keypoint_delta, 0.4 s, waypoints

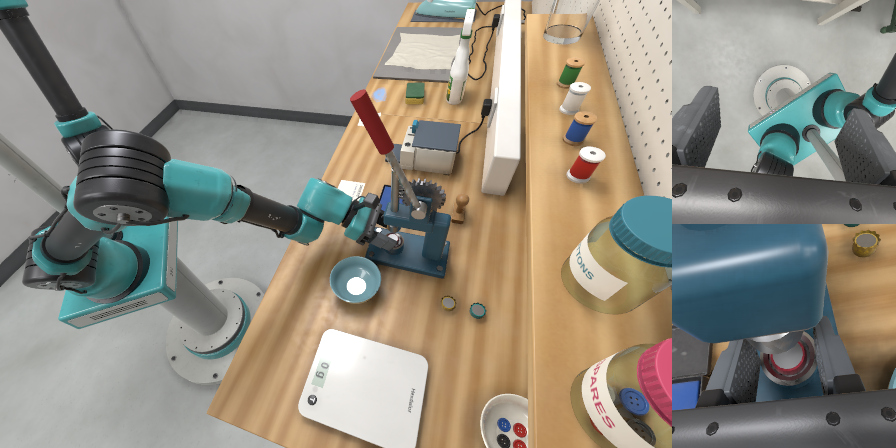R 58 626 440, 84 45 -29, -33 -1 -95, 45. L -476 130 716, 34 91 -24, -43 -7 -90, 94. Camera 1572, -9 79 61, 99 12 0

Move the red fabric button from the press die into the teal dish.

R500500500487500462513500538
